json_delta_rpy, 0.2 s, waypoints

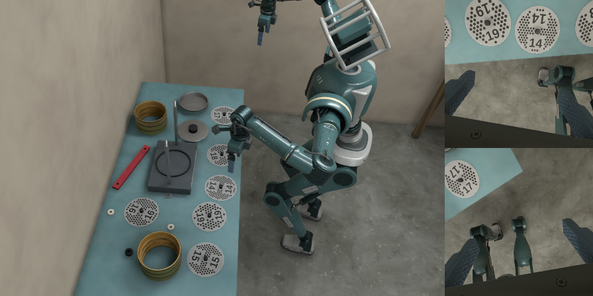R 433 -208 369, 0 0 -100, 0 -100 0, 110. L 314 475 273, 0 0 -100, 0 -100 0, 110. Base. Camera 75 1388 1353, 21 -64 -74, -93 -36 5

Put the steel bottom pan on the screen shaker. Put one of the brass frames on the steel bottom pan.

{"right": {"position": {"x": 0.0, "y": 0.0, "z": 0.2}}, "left": {"position": {"x": 0.0, "y": 0.0, "z": 0.1}}, "base": {"forward": 3.0, "left": 5.0, "turn_left": 0.3}}
